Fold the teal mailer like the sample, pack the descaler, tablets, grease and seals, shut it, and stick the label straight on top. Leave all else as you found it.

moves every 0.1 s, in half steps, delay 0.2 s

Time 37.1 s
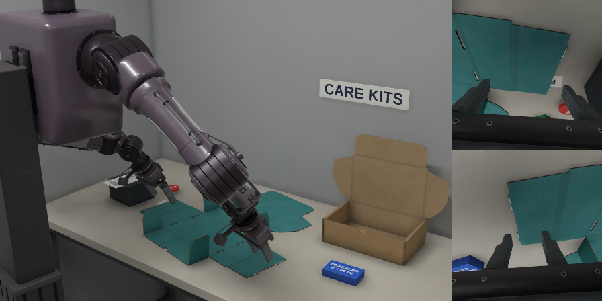C519 R518700600530589535437491577044e492602506 L442698694540589522438509578110e342619650

R493506508 L499522497
R489500510 L500514496
R491498507 L505506491
R494496503 L507500488
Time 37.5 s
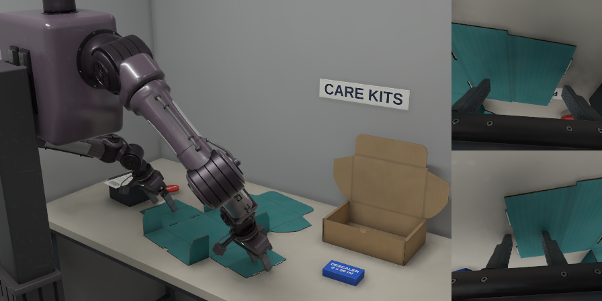C519 R518706601531589534437492577044e491605509 L443704694540589522438509578110e344620650

R496488502 L506498490
R495480504e510490499 L505496491500500500500
R491476507 L505488491
R490476508 L503478490
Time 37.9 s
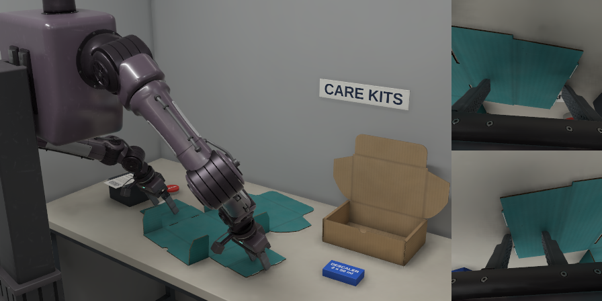C519 R517705602531589533438493578045e491605509 L444705693540589523437508577110e345621649

R490482508 L503474490
L504476489
L506486490
hold
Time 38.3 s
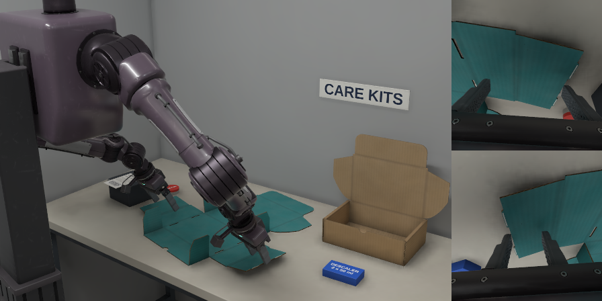C519 R517701602532589533438493578045e492603508 L444701692539589524437507577110e344621649

L504498493
L502498492
R491496507 L503496490
R489486510 L506486490
R486474512 L509476484
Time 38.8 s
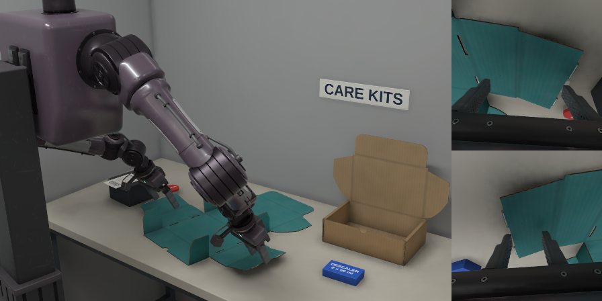C519 R517701602532589533438493578045e492603508 L444700692539589524437507577110e344620649

R483468518 L512470479
R480466523 L515468474
R476468525 L519470472
R474472529 L522474471
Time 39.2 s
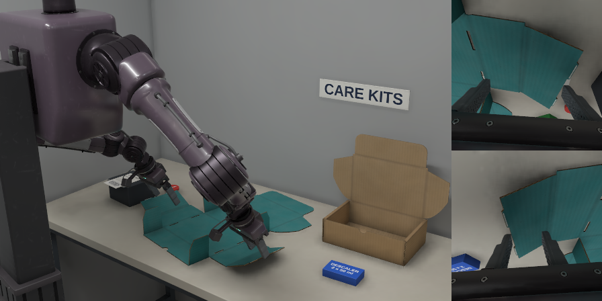C519 R516696603532589533438493578045e493602507 L445695691539589524437507577110e343620649

R474478529 L523478469
R478482526 L521482473
R492484505505498503500 L503484495496500495500
R514490480 L481488521
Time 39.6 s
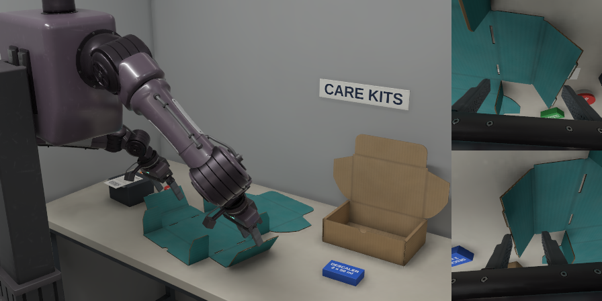C519 R512690608532589533438493578045e493603509 L449689686539589524437507577110e344621647

R535516453504500505500 L459514546496502495500
R544546440504500505500 L451546555495502497500
R533572457505500503500 L465572540495500497500
R511580486e492524518 L486580515
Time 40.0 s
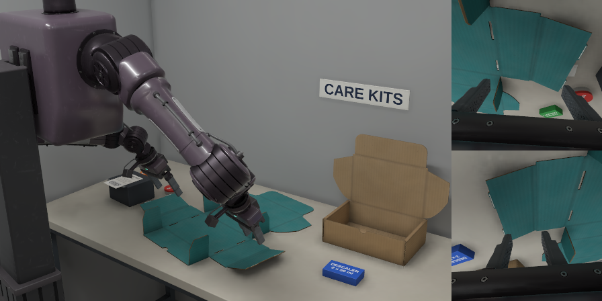C519 R515690605529589536437490577044e493600505 L446689690541589522437510577110e342621647

R489554510502500501500 L506552490499500497500
R479512525 L520512474
R477474524502500501500 L518472473498500499500
R479446520503500502500 L514446476497500498460e496498500
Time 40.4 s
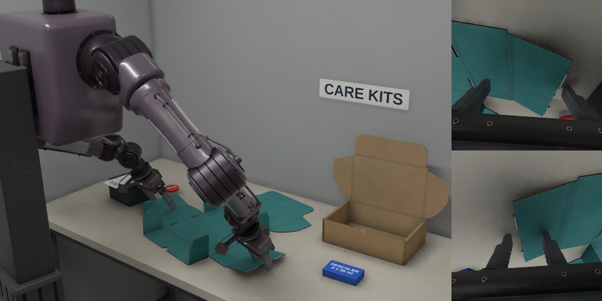C519 R518705600528588538438487577044e491603507 L443703694543588519438514577110e344621647

R477438524505500503500 L518438473497500498460
R476440530 L522438471497500498460
R470438538 L523438469
R464434546502500501500 L523440469499500497460
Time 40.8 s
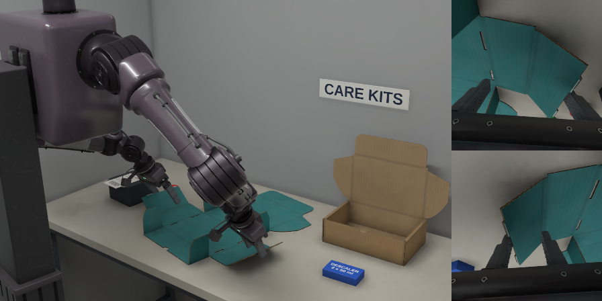C519 R514695605526588540438484577045e492602506 L447694689544588518438515577110e344621646

R455436552504500505500 L525442469496500495460
R453442556506500506500e502516529 L529446463494500494471
R447456562509500508500e499522534 L535458456491500492500
R445472565513500510500 L539476449487500490500
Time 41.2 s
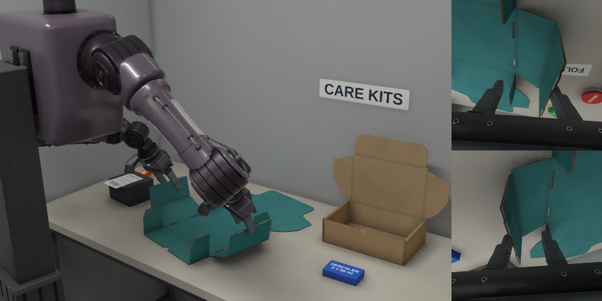C519 R506682615525588541438482577045e492604508 L452681682545588516438518576070e345623643

R444490564514498511500 L542494444486500489500
R447506562514500511500 L545506439486500489500
R452524558513500510500 L546524441486500489500
R461528547509500508500 L537528452491500492500
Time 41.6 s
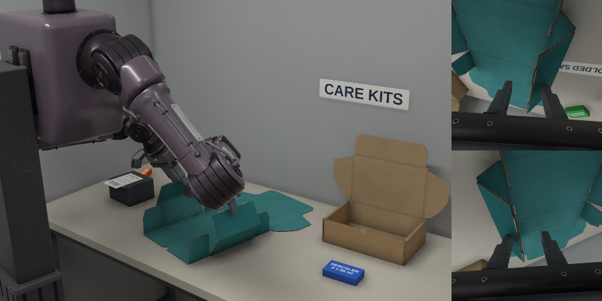C519 R495675629519585549440471574044e490609516 L461675671551585509439529574044e350626638

R488492512498500499500 L508490486503500502500
R517446475486500489500e514492504 L480446523514500511500
R530424457478500482500 L465424540522500518500
R534426455476500481500 L462426540524500519500
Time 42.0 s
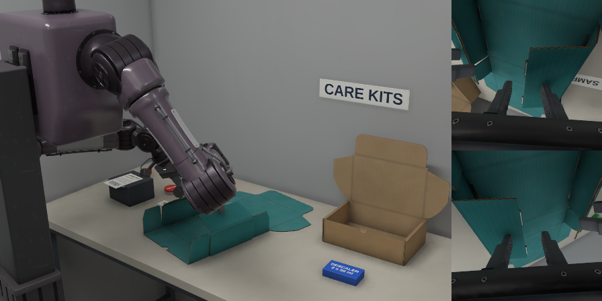C519 R487677638515583553441465573044e487614522 L468677662554584505441535573044e353627636

R528452465480500483500 L472452532520500517500
R517482475483496485540 L488484516516504512500
R498506480483480493500 L519512488511518502500
R482522480484464500500 L545532464507532492500
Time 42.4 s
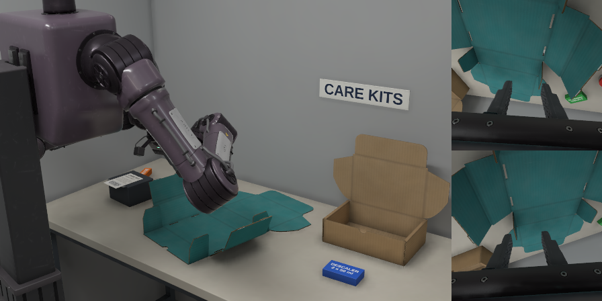C519 R494663630526588539438484577044e487615524 L461663670544588518437515577044e355627638

R475528476485456503500e518486497 L555540454505540487500
R474528473485454503500 L557542450505542487460
R475526476485454503500 L557540447505542487460
R473528475486456504500 L557540447505542487460
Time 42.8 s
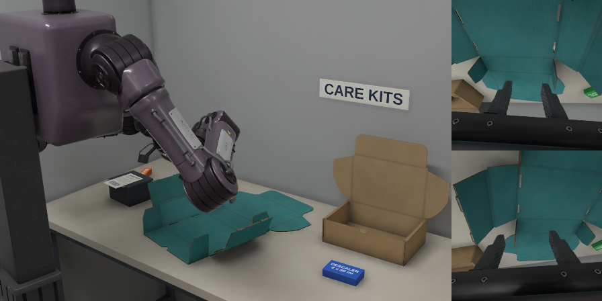C519 R491667626520592534421494561074e489614525 L470669665550585514455511589044e354624650

R473528475486456504500 L557540447505542487500
R475526476485454503500 L557540447504540486500
R475526476485454503500 L557540447504540486472
R475526476485456503500e518488520 L556540449505542487500
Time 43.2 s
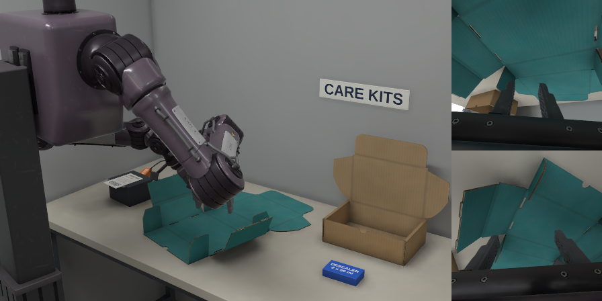C519 R485673620507596529405498530084e491612525 L483678654560580500487509599029e361624655

R475528476485456503500e531478525 L553542450505542487500
R478528475486454504500e537472529 L549546452504540486500
R478528475486454504500e534474534 L538556460504540486500
R478528475485456503500e529474541 L522558471504538489500
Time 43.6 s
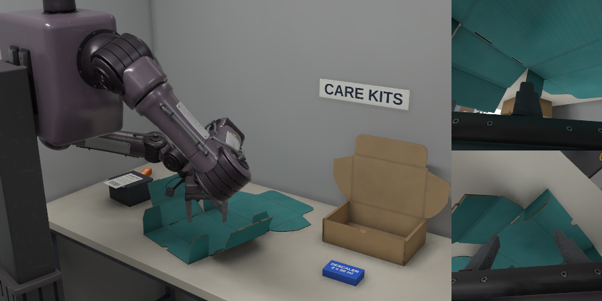C519 R480680615497598518400497495084e495610529 L495688643565574484519505598000e374624656

R478530478485456503500e525476547 L508536486504524493500
R482532480485456503500e522478553 L499510497
R488534486485454503500e518478560
R493532491486458504500e512480563
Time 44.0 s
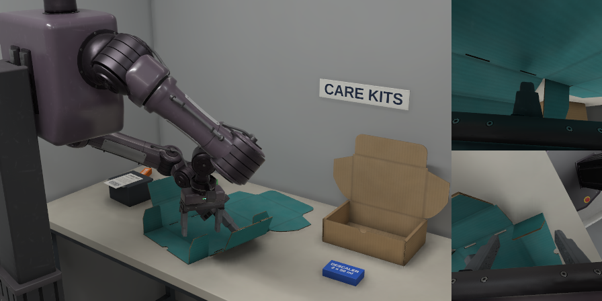C519 R476687610490599504408493461084e502604537 L502699636564570469543500590000e386623656

R498518496492476502500e506486541
hold
hold
R499498497500500500500
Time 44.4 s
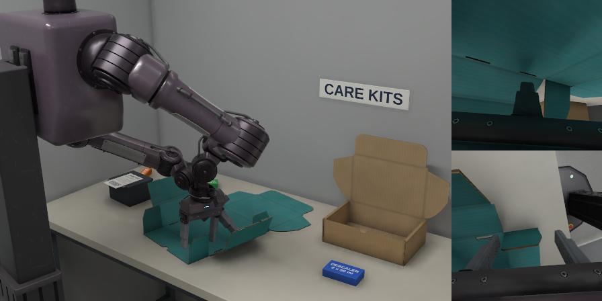C519 R474693608489599491423486438084e505600548 L501700636564570469544500590000e386623656

hold
L497502501
R497500501 L497520505
R497504501 L498538508500502500500
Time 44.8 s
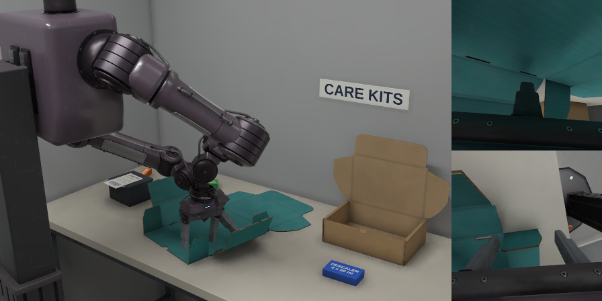C519 R475693607489599491423486438084e505600548 L501700636564570469544500590000e386623656

R497522505 L502544504
R497536512 L509540496
R505524515 L498538496
R516504516501502498500
